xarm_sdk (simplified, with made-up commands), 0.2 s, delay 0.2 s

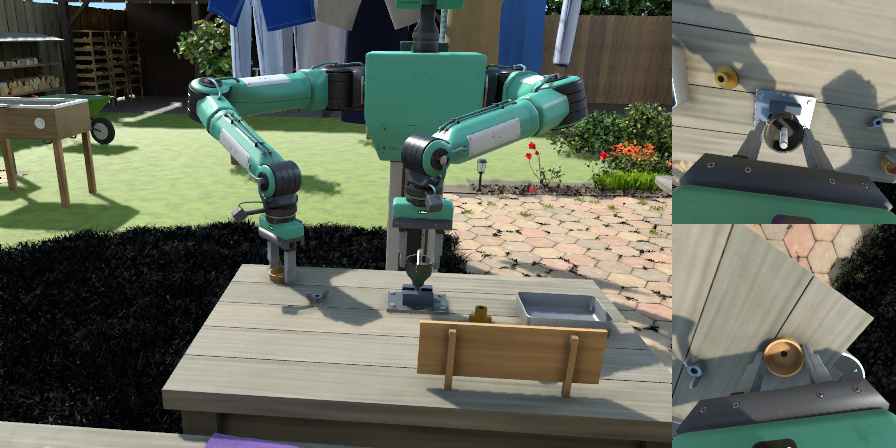R 623 -295 17, 0 0 -100, -72 -69 -1, 53. L 705 -4 94, 0 0 -100, 0 -100 0, 53. Camera 1743 -40 508, -94 -12 -31, -13 99 1
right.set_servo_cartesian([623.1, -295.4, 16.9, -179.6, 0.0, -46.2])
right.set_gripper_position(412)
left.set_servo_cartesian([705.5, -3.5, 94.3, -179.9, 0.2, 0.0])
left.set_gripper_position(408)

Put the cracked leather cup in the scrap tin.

right.set_servo_cartesian([625.4, -287.9, 56.9, -179.6, 0.0, -46.1])
right.set_gripper_position(371)
left.set_servo_cartesian([706.0, -3.4, 125.9, -179.9, 0.2, 0.0])
left.set_gripper_position(366)
